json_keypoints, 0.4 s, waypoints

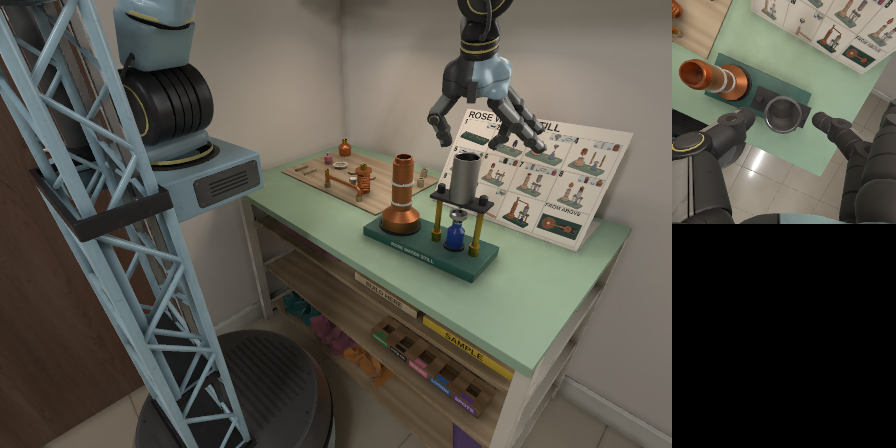R 486 -419 1053, 33 9 -94, 34 -94 3, 69, tips 0 -47 176, 30 121 161, 0 45 178, -30 124 158. Base. Camera -203 -708 1285, 60 61 -52, 69 -73 -5
{"arm": {"points": [447.1, -430.1, 1166.0, 471.1, -377.1, 1051.9, 501.4, -461.2, 1054.2], "thumb": [0.0, -47.4, 175.6], "index": [30.3, 120.6, 160.7], "middle": [0.0, 45.3, 178.0], "ring": [-30.3, 123.6, 158.0]}, "base": [0.0, 0.0, 0.000]}

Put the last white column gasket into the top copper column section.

{"arm": {"points": [515.8, -286.1, 1142.0, 531.1, -231.6, 1027.0, 568.4, -313.8, 1028.5], "thumb": [0.0, -47.6, 175.7], "index": [30.3, 125.9, 156.4], "middle": [0.0, 45.0, 178.1], "ring": [-30.3, 125.0, 156.7]}}
